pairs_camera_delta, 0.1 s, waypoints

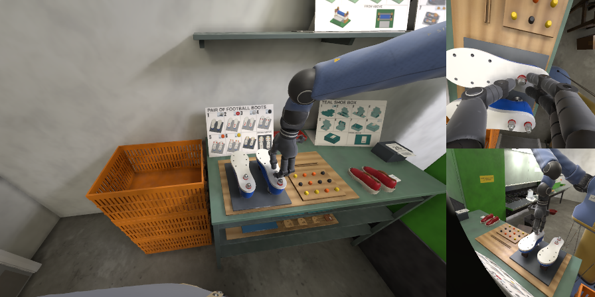R 233 89 645, 1 77 63, 26 61 -75, 20, tips 0 -22 177, 15 20 178, -15 21 178. Base. Camera 639, 0 -77 -64

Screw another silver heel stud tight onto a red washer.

position x=-1 y=+0 z=-1 rotation rx=+0.2 ry=-27.4 rz=-22.4 grip=-1 thumb thumb_x=+0 thumb_y=+1 thumb_z=+0 index index_x=+0 index_y=+0 index_z=+0 middle middle_x=+0 middle_y=-1 middle_z=-1 | base forward=+0 left=-1 turn_left=+0.0
